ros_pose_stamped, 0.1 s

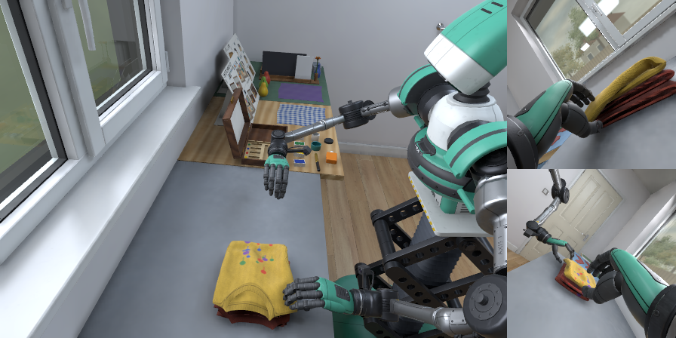R 484 1 139, 0 70 -72, -8 71 70, 28, tips 15 26 124, 21 68 125, 4 69 125, -13 69 121, -28 71 109. L 426 305 51, 82 6 -56, -56 -4 -83, 45, tips 15 -17 124, 21 -77 125, 4 -77 125, -13 -78 121, -28 -79 109. Base. Camera 498 834 783, 7 -83 -56, -99 -11 4
right_pose: {position: {x: 0.4836, y: 0.0010, z: 0.1388}, orientation: {x: -0.035, y: 0.926, z: 0.376, w: 0.015}}
right_gripper: {position: 0.0280}
right_thumb: {thumb_x: 0.0151, thumb_y: 0.0255, thumb_z: 0.1244}
right_index: {index_x: 0.0211, index_y: 0.0682, index_z: 0.1251}
right_middle: {middle_x: 0.0040, middle_y: 0.0687, middle_z: 0.1251}
right_ring: {ring_x: -0.0126, ring_y: 0.0686, ring_z: 0.1213}
right_little: {little_x: -0.0276, little_y: 0.0712, little_z: 0.1088}
left_pose: {position: {x: 0.4260, y: 0.3052, z: 0.0511}, orientation: {x: -0.648, y: 0.601, z: -0.319, w: 0.343}}
left_gripper: {position: 0.0449}
left_thumb: {thumb_x: 0.0148, thumb_y: -0.0171, thumb_z: 0.1244}
left_index: {index_x: 0.0212, index_y: -0.0770, index_z: 0.1252}
left_middle: {middle_x: 0.0040, middle_y: -0.0771, middle_z: 0.1254}
left_ring: {ring_x: -0.0126, ring_y: -0.0776, ring_z: 0.1215}
left_little: {little_x: -0.0279, little_y: -0.0787, little_z: 0.1092}
base: {forward: 0.0000, left: 0.0000, turn_left: 0.000}

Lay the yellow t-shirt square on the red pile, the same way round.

right_gripper: {position: 0.0278}
right_thumb: {thumb_x: 0.0152, thumb_y: 0.0248, thumb_z: 0.1243}
right_index: {index_x: 0.0211, index_y: 0.0680, index_z: 0.1251}
right_middle: {middle_x: 0.0040, middle_y: 0.0685, middle_z: 0.1251}
right_ring: {ring_x: -0.0127, ring_y: 0.0686, ring_z: 0.1212}
right_little: {little_x: -0.0273, little_y: 0.0713, little_z: 0.1087}
left_pose: {position: {x: 0.4322, y: 0.3057, z: 0.0511}, orientation: {x: -0.645, y: 0.595, z: -0.323, w: 0.353}}
left_gripper: {position: 0.0451}
left_thumb: {thumb_x: 0.0148, thumb_y: -0.0170, thumb_z: 0.1244}
left_index: {index_x: 0.0211, index_y: -0.0772, index_z: 0.1251}
left_middle: {middle_x: 0.0040, middle_y: -0.0773, middle_z: 0.1254}
left_little: {little_x: -0.0278, little_y: -0.0789, little_z: 0.1092}
base: {forward: -0.0001, left: 0.0000, turn_left: 0.000}
